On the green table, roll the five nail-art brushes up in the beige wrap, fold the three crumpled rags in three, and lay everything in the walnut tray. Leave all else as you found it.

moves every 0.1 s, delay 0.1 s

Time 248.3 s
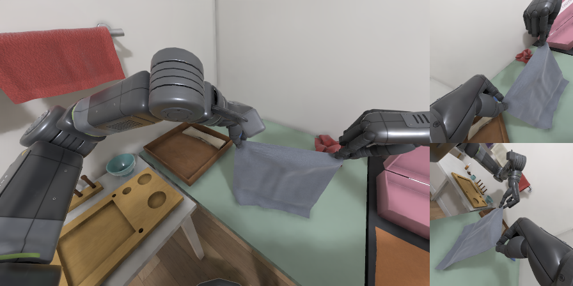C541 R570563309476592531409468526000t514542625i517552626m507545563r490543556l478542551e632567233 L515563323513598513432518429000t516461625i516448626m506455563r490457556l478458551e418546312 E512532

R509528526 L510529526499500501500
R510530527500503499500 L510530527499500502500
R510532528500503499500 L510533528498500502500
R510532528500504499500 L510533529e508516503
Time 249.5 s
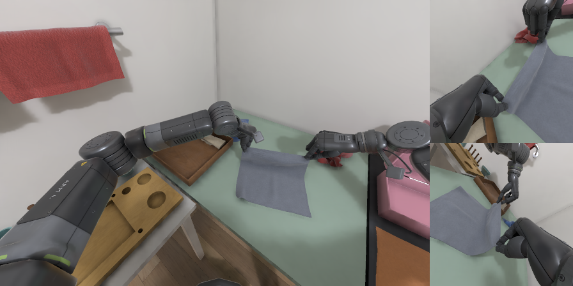C541 R582601343482594531412471537000t514542625i517552626m507545563r490543556l478542551e622582248 L528601356506600505431508428000t516461625i517448626m506455563r490457556l478458551e432565315 E512532

R510523526500504499500 L510525527499500502500
R510520525500503498500 L510521526499500502500
R509517523500503498500 L509517524499500501500
R508513521500503499500 L509514522499500501500
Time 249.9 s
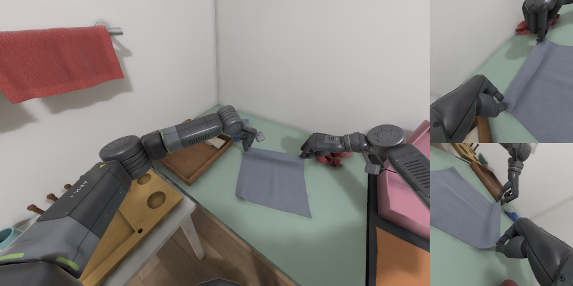C541 R586610353485594530413473541000t514542625i517552626m507545563r490543556l478542551e616584256 L532610367503600503431504428000t516461625i517448626m506455563r490457556l478458551e441568315 E512532

R508510519500504499500 L508510520499500501500
R508507516499503499500 L508507517499499502500
R506504513499503499500 L506504514499499502500
R503502510499503499500 L504502510499500501500
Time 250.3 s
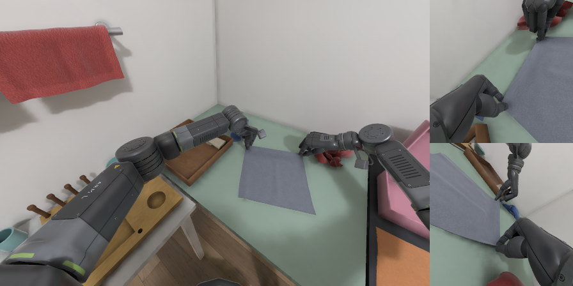C541 R589614360486595530414474545000t514542625i517552626m507545563r490543556l478542551e612583262 L535614374500600501431501428000t516461625i517448626m506455563r490457556l478458551e451569314 E512532

R501500505 L501500506499500500500
R500499501
hold
hold
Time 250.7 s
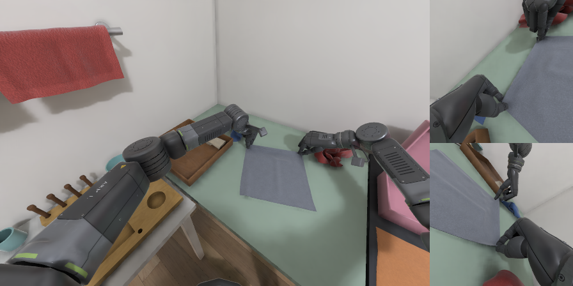C541 R590615362487595530415474546000t514542625i517552626m507545563r490543556l478542551e611583263 L536615375500600500431500428000t516461625i517448626m506455563r490457556l478458551e453568314 E512532

hold
R500498499t503522491i504479490r500500501 L499498500t502477491i504521491r500500501l500500501
R501498499t502506497i501494497m500499505r500499504l501498502 L499498501t500492496i501505497m500501505r500501502l501501503
R502498498t502487499i499513500m500500506r500498508l501498506 L499498502t500510499i499485501m500501508r500501505l501502507
R502498498t501481499i498519499m500498508r500499506l501498508 L499498502t500516499i499481499m500500508r500502505l501503506
R503498498t502479499i499520499m500500506e501497500 L499498504t500519500i499480499m500499504l500502505
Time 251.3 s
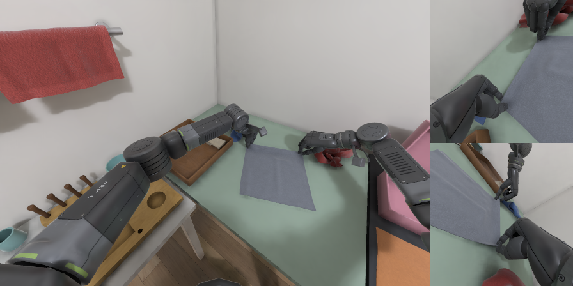C541 R591615362488595530415474546000t514540625i516554625m507544567r490541560l479540553e611583263 L536615376500600500431500428000t516461624i516445626m506456568r490458558l479459554e454568314 E512532

R503498499501500500500t500488500i499511500m500500505r500500502e501496501 L500497505t499511500i499490499m500500502r500500502
R505498499t500496500i500503500r500500502l500500501 L499497507t499504500i499497500m500500502r500500502l500500502
R505497499 L499496506r500500502
R504491499i500499500r500499501 L498492507t500499500i500501500m500500501r500500502
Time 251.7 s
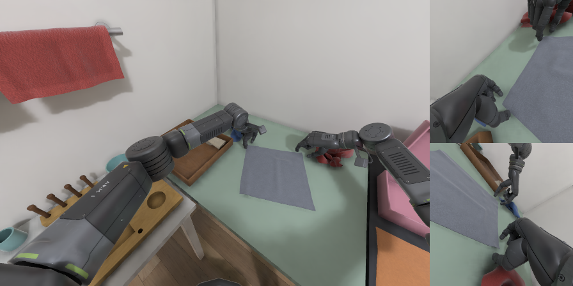C541 R593615361488594530415474546021t515522624i515572625m507544574r490541565l479539559e612582262 L536615379500600500431500428022t515479624i515427625m506456573r490459563l478461559e456568314 E512532

R502485499r500499501 L499487506m500501501r500500502
R500486499t500501500 L499489504i500501500
Lr500501501
Lr500501501
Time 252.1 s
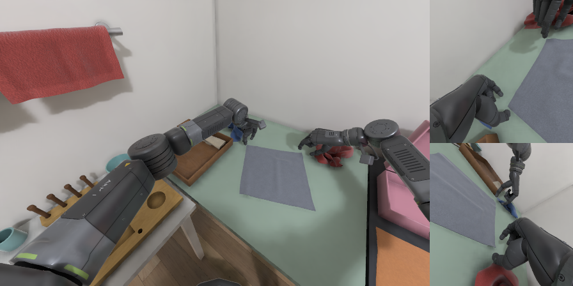C541 R594611361488594531415474546021t515522624i515572625m507544574r490540566l479539559e612580263 L536611381500600500431500428021t515478624i515428625m506456574r490459565l478461559e458566314 E512532

R499499499
hold
hold
hold
L498498499
R498499499
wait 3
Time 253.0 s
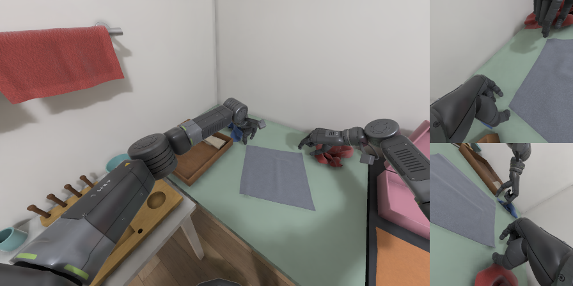C541 R594611361488594530415474546020t515522624i515572625m507544574r490540566l479539559e612580262 L535611381500600500431500428020t515478624i515428625m506457574r490460566l478461559e458566314 E512532

R498490496498507501500 L498490495e496493502
R496483493496513502500 L497482491
R494479489495516502500 L495479485500497499500
R492482486495516503500 L495483480499495499500
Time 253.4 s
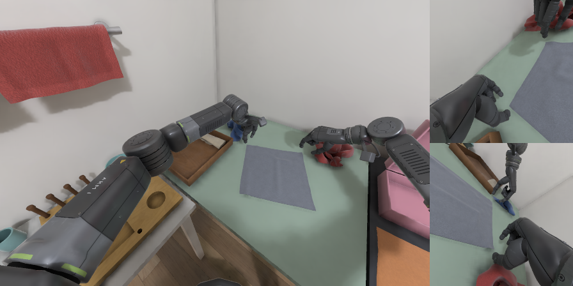C542 R593607359489595528421474556020t515522624i515572625m507544574r490540566l479539559e615580259 L535607379500600500431500428020t515478624i515428625m506457574r490460566l478461559e455563314 E512532

R491486483495517503500 L494488478499493499500
R490490481494517503500 L495490478499493498500
R489492480494517503500 L494493476499492498500
R489493480495516504500 L494494476499492498500
